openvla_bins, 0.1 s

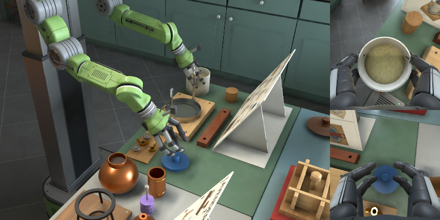R 45 118 1242, 62 72 31, -24 55 -80, 38, tips 18 -27 146, 18 27 146, -18 27 147, -18 -27 147. L 146 -146 1654, 55 68 49, 2 57 -82, 92, tips 19 54 147, 18 -54 147, -18 -55 147, -18 54 147. Base. Camera 1676, 1 -83 -56

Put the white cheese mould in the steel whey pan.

128 128 128 128 128 128 77 128 128 128 128 128 128 128 128 128 128 128 128 128 126 127 128 128 128 156 128 128 128 128 128 128 128 128 128 128 128 128 128 128 128
